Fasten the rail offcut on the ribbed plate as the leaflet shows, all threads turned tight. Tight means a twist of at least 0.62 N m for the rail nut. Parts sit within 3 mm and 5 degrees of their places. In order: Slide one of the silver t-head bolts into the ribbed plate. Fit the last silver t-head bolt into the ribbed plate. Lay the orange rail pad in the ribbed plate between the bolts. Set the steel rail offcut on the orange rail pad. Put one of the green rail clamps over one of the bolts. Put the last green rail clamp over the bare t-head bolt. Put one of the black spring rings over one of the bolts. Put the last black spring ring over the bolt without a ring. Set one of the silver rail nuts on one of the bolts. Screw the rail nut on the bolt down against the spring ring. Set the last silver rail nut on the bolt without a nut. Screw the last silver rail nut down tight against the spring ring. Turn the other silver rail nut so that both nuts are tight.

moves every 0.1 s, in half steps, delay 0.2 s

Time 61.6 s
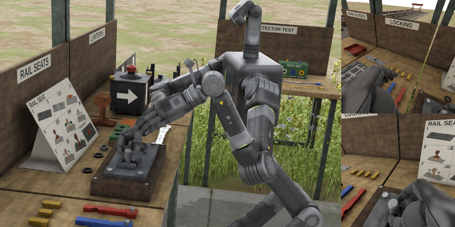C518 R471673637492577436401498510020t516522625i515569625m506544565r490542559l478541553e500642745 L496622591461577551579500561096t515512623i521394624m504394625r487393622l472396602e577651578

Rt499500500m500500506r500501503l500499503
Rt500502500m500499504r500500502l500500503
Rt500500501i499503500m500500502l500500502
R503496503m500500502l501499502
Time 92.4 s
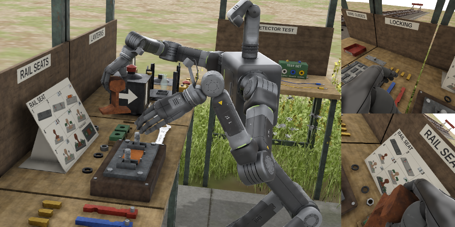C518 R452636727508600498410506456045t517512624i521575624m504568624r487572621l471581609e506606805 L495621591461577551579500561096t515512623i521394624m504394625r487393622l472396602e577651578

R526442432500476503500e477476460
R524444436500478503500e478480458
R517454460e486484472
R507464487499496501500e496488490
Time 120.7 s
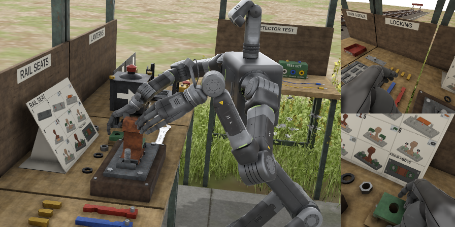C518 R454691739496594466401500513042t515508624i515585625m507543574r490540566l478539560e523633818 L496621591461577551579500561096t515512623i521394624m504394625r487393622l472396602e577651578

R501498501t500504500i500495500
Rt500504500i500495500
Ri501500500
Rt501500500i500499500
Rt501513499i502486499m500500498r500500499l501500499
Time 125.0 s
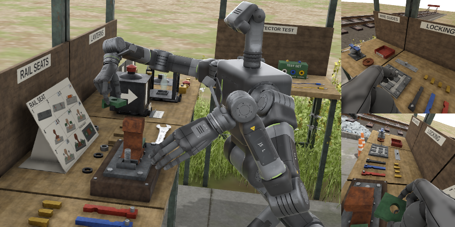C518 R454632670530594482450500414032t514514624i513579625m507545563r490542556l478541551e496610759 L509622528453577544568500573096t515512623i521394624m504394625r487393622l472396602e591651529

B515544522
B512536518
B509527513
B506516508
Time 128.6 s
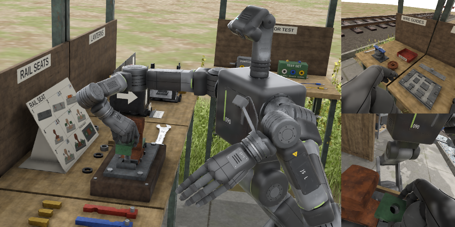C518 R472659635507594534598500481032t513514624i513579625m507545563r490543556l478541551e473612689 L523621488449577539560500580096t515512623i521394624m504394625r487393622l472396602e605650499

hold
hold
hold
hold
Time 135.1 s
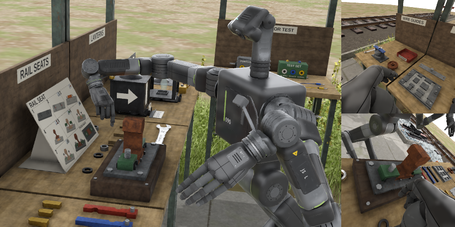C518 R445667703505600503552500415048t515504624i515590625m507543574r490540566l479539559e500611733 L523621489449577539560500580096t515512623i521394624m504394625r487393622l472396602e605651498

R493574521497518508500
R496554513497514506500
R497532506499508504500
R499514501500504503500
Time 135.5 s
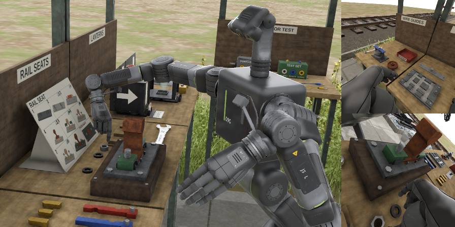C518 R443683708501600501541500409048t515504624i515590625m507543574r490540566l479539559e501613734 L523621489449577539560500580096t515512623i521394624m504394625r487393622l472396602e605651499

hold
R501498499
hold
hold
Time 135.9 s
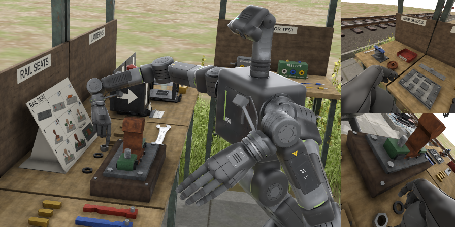C518 R443686708499600500539501408048t515504624i515590625m507543574r490540566l479539559e501614735 L523621489449577539560500580096t515512623i521394624m504394625r487393622l472396602e605651499

hold
R500498497
hold
R500498497
R500498497
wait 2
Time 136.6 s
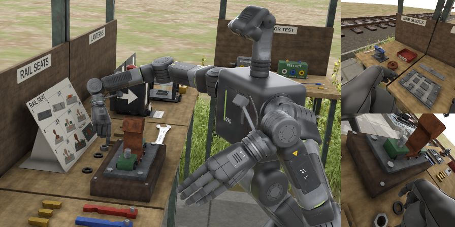C518 R443686708499600500539501408048t515504624i515590625m507543574r490540566l479539559e501614735 L523621489449577539560500580096t515512623i521394624m504394625r487393622l472396602e605651499

Rt500499500i500501500
Rt500496500i500505500
Rt500491500i500510500
Rt500487499i500513499
Rt500488498i500510498
hold
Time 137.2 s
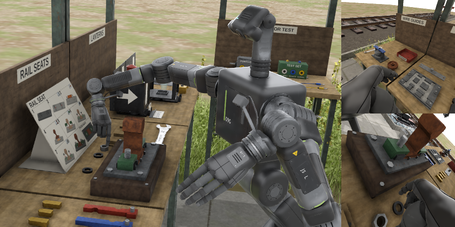C518 R442686708499600500539501408062t515495624i515601625m507543574r490540566l479539559e501614735 L523621489449577539560500580096t515512623i521394624m504394625r487393622l472396602e605651499

hold
hold
hold
hold
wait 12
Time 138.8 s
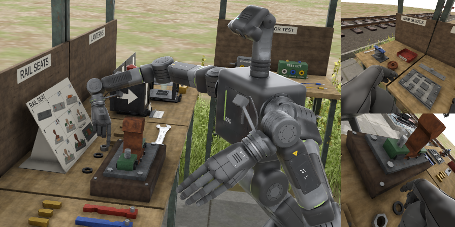C518 R443686708499600500539501408072t515488623i515606623m507543574r490540566l479539559e501614735 L523621489449577539560500580096t515512623i521394624m504394625r487393622l472396602e605651499

hold
R500500497t500510502i500490502
R497504494t500515502i500484502
R496508490t500516499i500483496
R494510489499500499500t500512494i500488491
R496510487t500511487i501489484
R494512486t501510485
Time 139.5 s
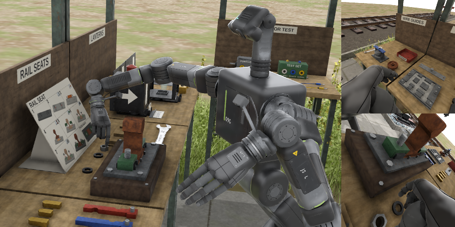C518 R442687707499600500539500408047t515503624i515587623m507543574r490540566l479539559e501614734 L523621489449577539560500580096t515512623i521394624m504394625r487393622l472396602e605651499

R494512486t500505491
R494512486t500502496i500501500
R494512486t500503499i500498500
R494512486t500501498i500498499
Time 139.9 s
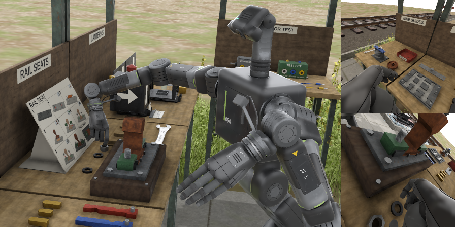C518 R441691704500600500539500408032t515514609i516579609m507543574r490540566l479539559e498616732 L523621489449577539560500580096t515512623i521394624m504394625r487393622l472396602e605651499

R494512486t500501500
R494512486t500504500i501496498m500500498r500500498l500500498
R494512486t500501500i500501500m500500501r500500501l500500501
R496512487t501500498i500501499r500500501l500500501
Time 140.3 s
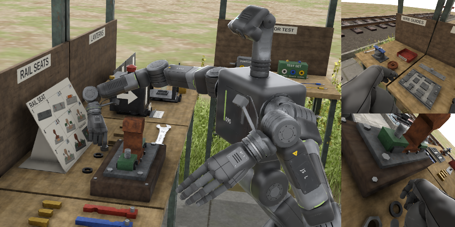C518 R439693701500600500539500408030t515516608i516577608m507543574r490540566l479539559e497617730 L523621489449577539560500580096t515512623i521394624m504394625r487393622l472396602e605651499

R496512487i500502500l500500501
R496514487
R496522490
R497528494t500502500i500497500
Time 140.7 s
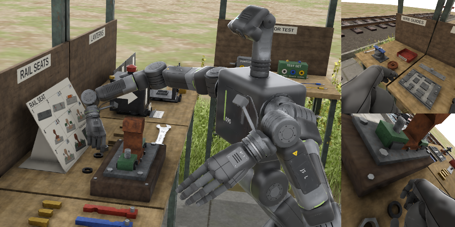C518 R438697698500600500539500408029t516516607i516577608m507543575r490540566l479539560e494619728 L523621489449577539560500580096t515512623i521394624m504394625r487393622l472396602e605651499

R500524497t500505500i500495500
R501514499
R500506500t501505500i501495500
Ri501495500
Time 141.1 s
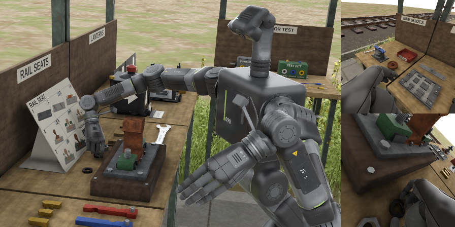C518 R438702697500600500539500408023t516520607i516573608m507543575r490540566l479539560e493621726 L523621489449577539560500580096t515512623i521394624m504394625r487393622l472396602e605651499

Rt500498500i500499500
Rt499501499i500497499m500500499r500500499l500500499
Rt500505498i501495498m500500497r500500497l501500497
Rt500507498i501493497
Rm500500497r500500497
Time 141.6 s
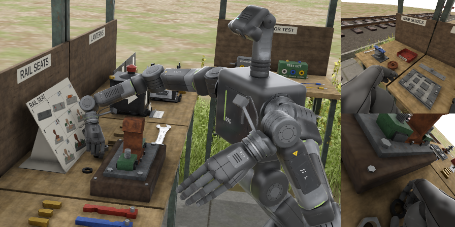C518 R438702697500600500539500408023t516520607i517571608m507543574r490540566l478539559e493622725 L523621489449577539560500580096t515512623i521394624m504394625r487393622l472396602e605651499

Rt501508498i501492497m500500497r500500497l501500497
Ri501492498m500500497
R500496500m500500497r500500497
R500492500m500500497r500500497l500500498
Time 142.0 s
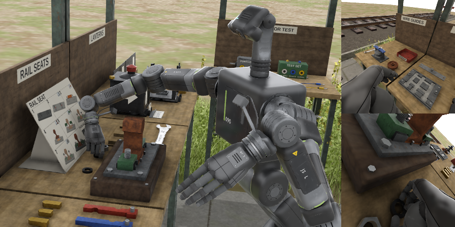C518 R438702697500600500539500408021t517522606i517571607m507544569r490540561l479539555e493622725 L523621489449577539560500580096t515512623i521394624m504394625r487393622l472396602e605651499

R500484500
R503474500m500500497r500501497l500501498
R503458500499498499500
R501440499499492499500m500500497l500501499e501472507
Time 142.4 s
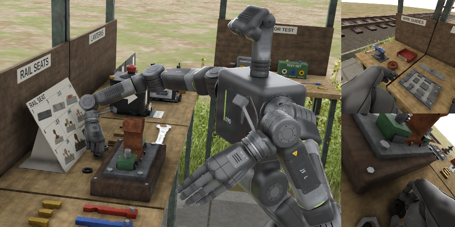C518 R438700697500600500539500408021t517522607i517571608m507544567r490540559l479539553e493621726 L523621489449577539560500580096t515512623i521394624m504394625r487393622l472396602e605651499

R503422494500488500500
R506410489501484499500m500501498r499501499l500501499
R511402480501478499500
R517398469500474500500
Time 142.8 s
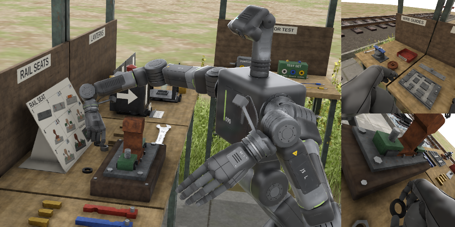C518 R439684696500600499546499411021t517522607i517571608m507544563r490541557l479541552e495614729 L523621489449577539560500580096t515512623i521394624m504394625r487393622l472396602e605651499

R526404455500474500500t500508498r500502499
R531410444500474500500
R536416436501476499500
R538420431500476497500e492476491
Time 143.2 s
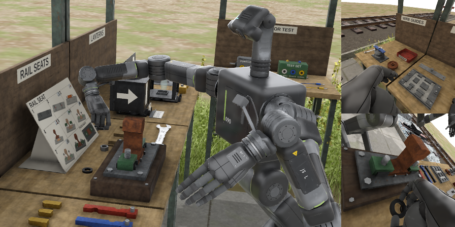C518 R443664687500600500562500422021t517522607i517571608m507545563r490543556l478541551e496609730 L523621489449577539560500580096t515512623i521394624m504394625r487393622l472396602e605651499

R540424427499474499500e486474486
R541426425499474499500
R543428424499474499500
R543434424500476500500
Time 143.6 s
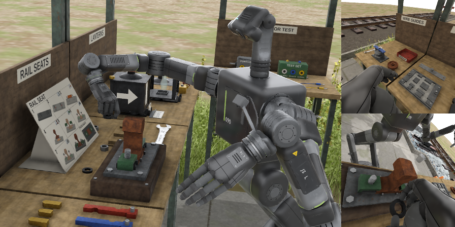C518 R451650674500600500574500433021t517522607i517571608m507545563r490543556l478541551e494605728 L523621489449577539560500580096t515512623i521394624m504394625r487393622l472396602e605651499

R546442421500476500500
R547452417500474500500e468478459
R547472417499474499500e468480456
R546498421500476497500e470488456
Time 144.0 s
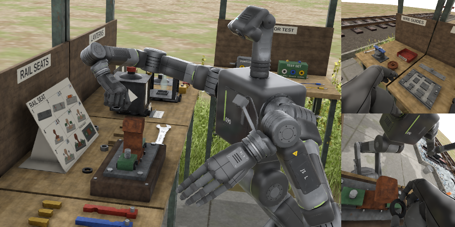C518 R461636657500600500585500448021t517522607i517571608m507545563r490543556l478541551e489602722 L523621488449577539560500580096t515512623i521394624m504394625r487393622l472396602e605651498

R538532431499476499500
R531560444500474500500
R523584460500474500500
R516594476499476499500
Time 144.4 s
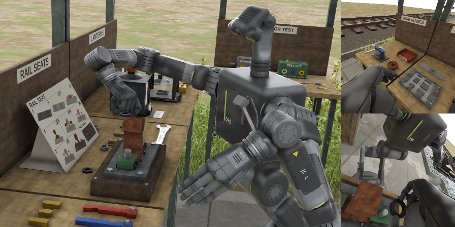C518 R470641640500600501595500467021t517522607i517571608m507545563r490543556l478541551e481601710 L523621488449577539560500580096t515512623i521394624m504394625r487393622l472396602e605651499

R509592489499478499500e489532480
R504580493497482500500e492526483
R501556499499488501500e494518489
R501536501500492500500
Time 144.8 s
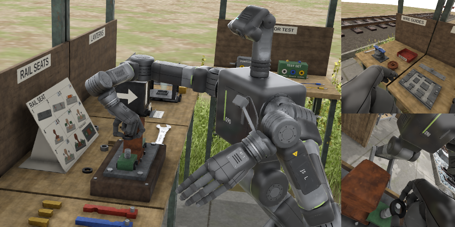C518 R473658636501600501598499482021t517522607i517571608m507545563r490543556l478541551e479606706 L523621488449577539560500580096t515512623i521394624m504394625r487393622l472396602e605650499

R501516501
R501504501499498501500
hold
hold
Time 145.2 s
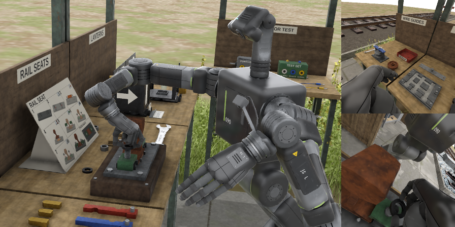C518 R473665636501600500599499487021t517522607i517571608m507545563r490543556l478541551e478610704 L523621488449577539560500580096t515512623i521394624m504394625r487393622l472396602e605651499

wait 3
R500496503
hold
R500498503
hold
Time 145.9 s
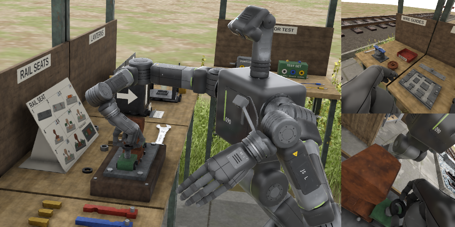C518 R473665636500600500599500487021t517522607i517571608m507545563r490543556l478541551e478609704 L523621488449577539560500580096t515512623i521394624m504394625r487393622l472396602e605651499

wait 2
R501500501501500499500
R501502501503500500500
R503506500
R503514500
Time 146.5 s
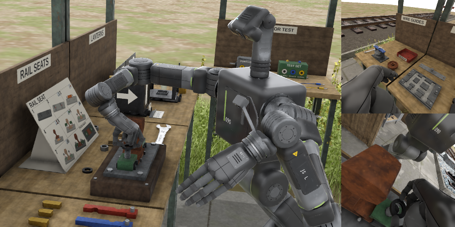C518 R473665636501600501599499487021t517522607i517571608m507545563r490543556l478541551e478610704 L523621488449577539560500580096t515512623i521394624m504394625r487393622l472396602e605651499

R501520501503500500500
R500522503508500500500
R500520500517500497500
R500514500530500496500
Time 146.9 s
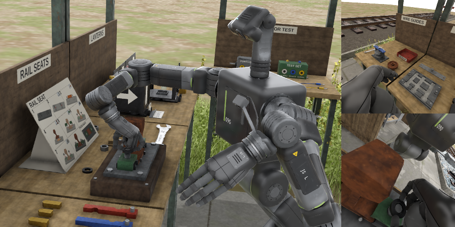C518 R473669636500600504599500487021t517522607i517571608m507545563r490543556l478541551e477611702 L523621488449577539560500580096t515512623i521394624m504394625r487393622l472396602e605651499

R500510500541500496500
R501510499545500494500
R501512499542500494500e483500432
R501512501533500496500e489500446
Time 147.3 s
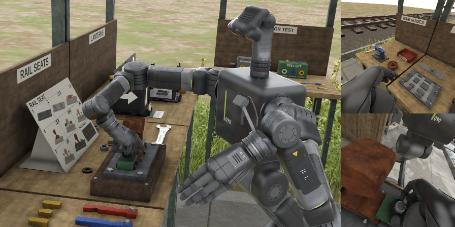C518 R473672637503596527599500487021t517522607i517571608m507545563r490543556l478541551e474612694 L523621488449577539560500580096t515512623i521394624m504394625r487393622l472396602e605651499

R500510503523500497500t500506498i501493498
R500508503513500499500t500502499i500498499
Rt500499500i500501500
Rt500498500i500501500
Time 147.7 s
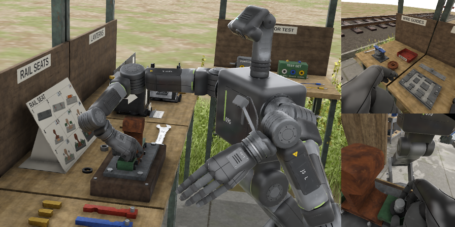C518 R473674637506588548599500487021t517522607i517571608m507545563r490543556l478541551e472612682 L523621488449577539560500580096t515512623i521394624m504394625r487393622l472396602e605651499

Rt499497500i500502500
Rt499497500i500502500
Rt499495501i499506500m500500502r500499501l500499501
R501498501t499495502i499506501m500499506r500499502l501498503
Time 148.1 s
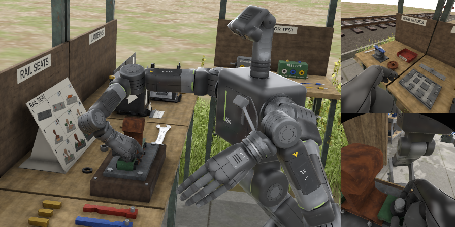C518 R473674637506587548599500487025t516519607i517573608m507545563r490543556l478541551e472613682 L523622488449577539560500580096t515512623i521394624m504394625r487393622l472396602e605651499

Ri499505501r500498506l500498505
Rm500500506r500499504
Rt499498501m500500506r500497504
Rr500498503l501500502
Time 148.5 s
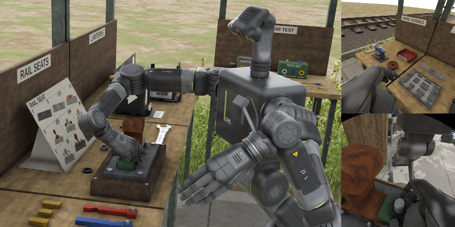C518 R473674637506588548599500487031t516515608i516579609m507544568r490541560l478539555e472613682 L523621488449577539560500580096t515512623i521394624m504394625r487393622l472396602e605651499

Rr500499503
Rm500500501l501500502
Rr500501502l500500502
hold
R499494501m500500501
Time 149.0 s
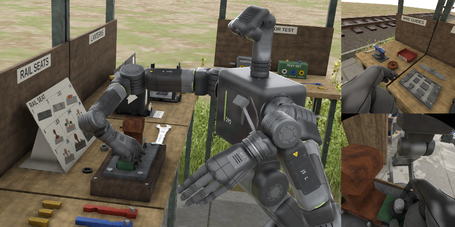C518 R473674637506588548599500487032t516515608i516579609m507544574r490540565l479539559e472612682 L523621488449577539560500580096t515512623i521394624m504394625r487393622l472396602e605651499

R499488499500504500500t499501499i500498499r500500501l500500501
R497476497499510499500t500503499i500497499m499500500
R496466496499518499500t501506499i501494499m500500497r500501498l500501498
R493458499500530500500t500501500i500499500m499500500r500501500l501500500
R490456504500540500500t500499499m500500501
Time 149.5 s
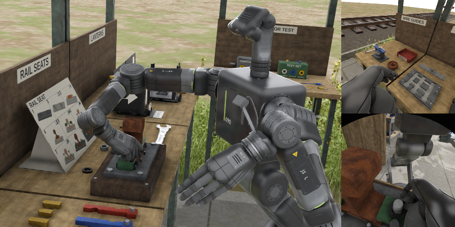C518 R473671636509588547598500482029t515516608i516577608m506544574r490540566l478539560e472611683 L523622488449577539560500580096t515512623i521394624m504394625r487393622l472396602e605651499

R484456513500548500500t500498499l500500501e510480547
R480458520500552500500i500501499r500500501e513478552
R476466524500554500500e515484555
R473476527500554500500
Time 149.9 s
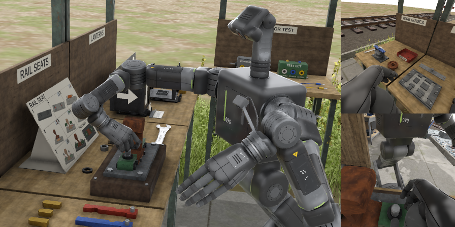C518 R470662637523588543588500453029t516516607i516577608m506544574r490541566l479539559e474607691 L523622488449577539560500580096t515512623i521394624m504394625r487393622l472396602e605651499

R469488531500554500500
R466498534499554501500
R466510534499554501500
R466516534500554500500e527502552
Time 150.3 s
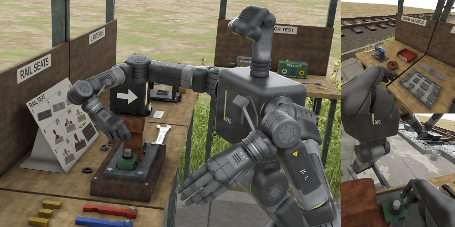C518 R465658642537588530563500422029t516516607i516577607m506544574r490541566l478539559e478607704 L523621488449577539560500580096t515512623i521394624m504394625r487393622l472396602e605651499

R469522534500554500500
R470524532499554501500
R473528530499554501500
R474528528499552501500
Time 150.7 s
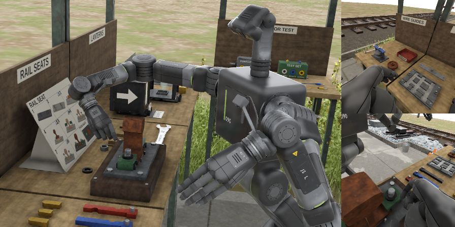C518 R458661647545588515532500405029t516516607i516577607m506544574r490541566l478539559e482607712 L523621488449577539560500580096t515512623i521394624m504394625r487393622l472396602e605650499

R474530528500552500500
R474530528501554501500
R476530527501554501500
R479532527499554501500
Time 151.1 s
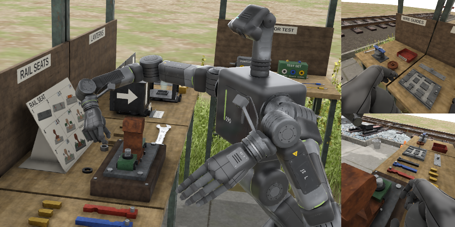C518 R453667653548588496493500400029t516516607i516577607m506544574r490541566l478539559e489610722 L523621488449577539560500580096t515512623i521394624m504394625r487393622l472396602e605650499

R479534527499554501500
R477532525500554500500
R477532525501554501500
R479532524501552501500
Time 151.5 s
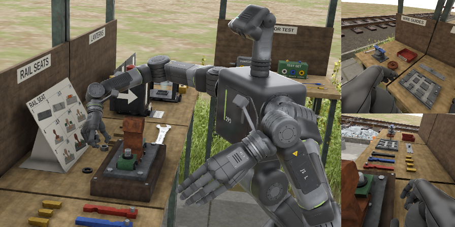C518 R447674658542588478455500411029t516516607i516577607m506544574r490541566l478539559e497612731 L523621488449577539560500580096t515512623i521394624m504394625r487393622l472396602e605650499

R482528521500546503500
R486524517500540500500
R489516511500530500500
R491508508500518500500
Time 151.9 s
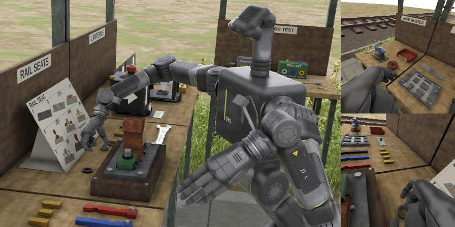C518 R442682663529588464423500437029t516516607i516577607m506544574r490541566l478539559e505612738 L523621489449577539560500580096t515512623i521394624m504394625r487393622l472396602e605650499

R496504504500508500500
hold
hold
hold
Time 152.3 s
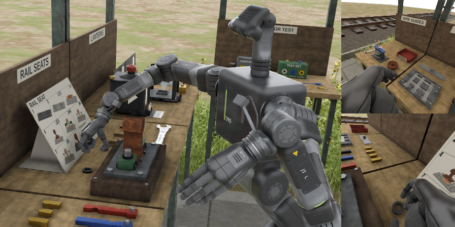C518 R440684664525588460416500446029t516516607i516577607m506544574r490541566l478539559e506612738 L523621489449577539560500580096t515512623i521394624m504394625r487393622l472396602e605650499

hold
hold
R500500497
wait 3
R496508499
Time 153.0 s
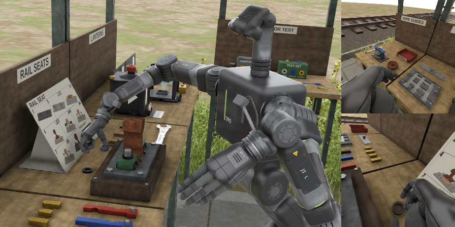C518 R440684664525588460416500446029t516516607i516577607m506544574r490541566l478539559e506612738 L523621489449577539560500580096t515512623i521394624m504394625r487393622l472396602e605650499

R490518496
R482530493501500501500
R473542490
R473550487
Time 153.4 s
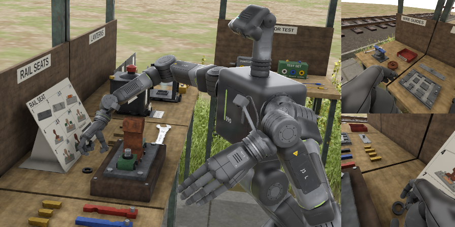C518 R438688663525588460416500446029t516516607i516577607m506544574r490541566l478539559e503613736 L523621489449577539560500580096t515512623i521394624m504394625r487393622l472396602e605650499

R476550487
R486544489
R496536487t500502500i500498501
R501524490t501505500i501495501
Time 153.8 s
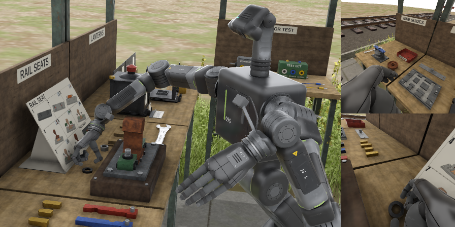C518 R433698660525588461416500446029t516516607i516577607m506544574r490541566l478539559e498619730 L523621488449577539560500580096t515512623i521394624m504394625r487393622l472396602e605650499

R503512494
R501504499t501505500i501495500
Rt500500499
Rt500501499i500497498m500500499r500500499
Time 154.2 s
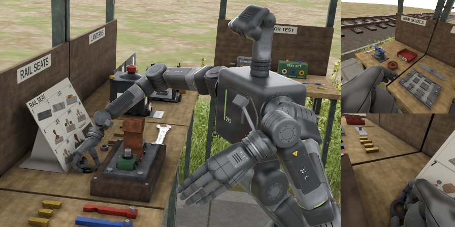C518 R434702659525589461416500446023t517520607i517573608m506544574r490541566l478539559e497621729 L523621488449577539560500580096t515512623i521394624m504394625r487393622l472396602e605650499

Rt500504499i501494498m500500497r500500497l501500498
Rt500507498i501493497
Rm500500497r500500497l501500497
Rt500508498i501492498m500500497r500500497
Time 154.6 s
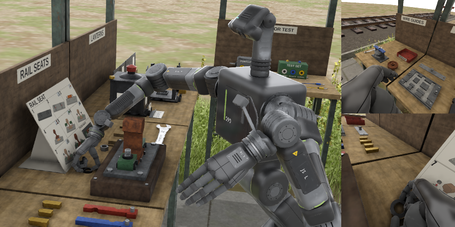C518 R433702659525589461416500446022t517521606i517571607m506544572r490541564l479539558e497621729 L523621488449577539560500580096t515512623i521394624m504394625r487393622l472396602e605650499

Rm500500497l500500498
Rm500500497r500500497l500500498
R500496500i501491497m500500497l500500498
R500494500m500500497r500500497l500501498
R500486500
